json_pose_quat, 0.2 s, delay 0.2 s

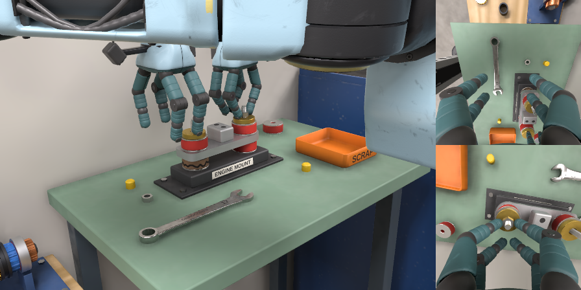R 512 -59 111, 0 0 -100, -18 98 0, 18, tips 19 -17 131, 19 17 131, -19 10 131, -19 -10 131. L 423 149 148, 1 0 -100, 100 1 1, 66, tips 19 41 131, 19 -41 131, -19 -41 131, -19 41 131. Base. Camera -119 495 346, 73 -59 -35, -64 -77 -4
{"right": {"position": [0.512, -0.059, 0.111], "rotation": [0.000, 0.090, -0.996, -0.001], "gripper": 0.018, "thumb": [0.019, -0.017, 0.131], "index": [0.019, 0.017, 0.131], "middle": [-0.019, 0.010, 0.131], "ring": [-0.019, -0.010, 0.131]}, "left": {"position": [0.423, 0.149, 0.148], "rotation": [0.003, 0.705, 0.709, 0.002], "gripper": 0.066, "thumb": [0.019, 0.041, 0.131], "index": [0.019, -0.041, 0.131], "middle": [-0.019, -0.041, 0.131], "ring": [-0.019, 0.041, 0.131]}, "base": [0.000, 0.000, 0.000]}

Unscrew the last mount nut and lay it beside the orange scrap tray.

{"right": {"position": [0.510, -0.054, 0.110], "rotation": [0.001, 0.243, -0.970, 0.000], "gripper": 0.016, "thumb": [0.019, -0.015, 0.130], "index": [0.019, 0.014, 0.130], "middle": [-0.019, 0.005, 0.130], "ring": [-0.019, -0.005, 0.130]}, "left": {"ring": [-0.019, 0.040, 0.131]}}
